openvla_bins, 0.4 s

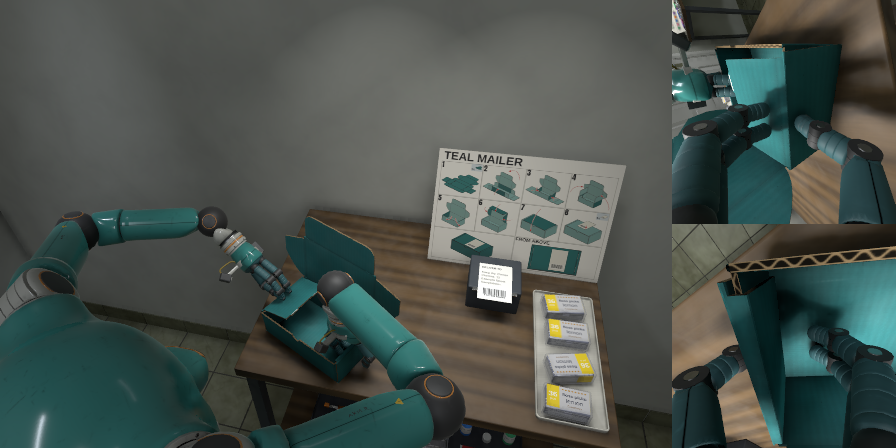R 39 288 1147, 17 70 69, -73 -38 56, 51, tips 0 -35 145, 12 31 146, -12 34 147. L -129 164 1218, 69 72 3, -34 29 89, 23, tips 0 19 142, 12 -22 144, -12 -20 143. Base. Camera 1791, -6 -75 -65

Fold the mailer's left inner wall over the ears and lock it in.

128 128 128 128 128 128 137 128 128 128 128 129 128 128 128 128 128 134 132 159 108 138 62 128 143 133 128 117 131 128 117 130 128 128 128
